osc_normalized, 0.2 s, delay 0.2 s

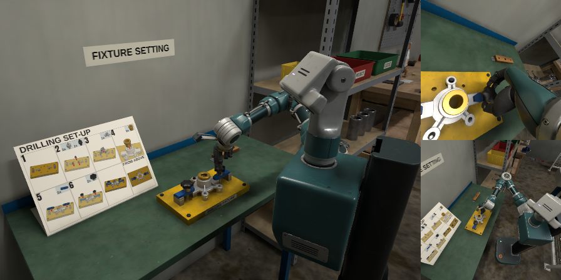R 451 -225 95, 0 0 -100, 59 -80 0, 42, tips 15 18 124, 24 74 125, 6 75 126, -10 43 56, -22 42 51. Base. Camera -58 656 678, 48 -77 -42, -85 -53 0

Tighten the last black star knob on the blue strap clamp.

[-0.005, -0.004, 0.002, -0.006, 0.006, 0.622, -0.16, -0.001, 0.008, 0.000, 0.000, 0.000, 0.000, 0.000, 0.000, 0.000, 0.000, -0.019, 0.029, 0.001, -0.003, 0.016, 0.000, 0.000, 0.000]
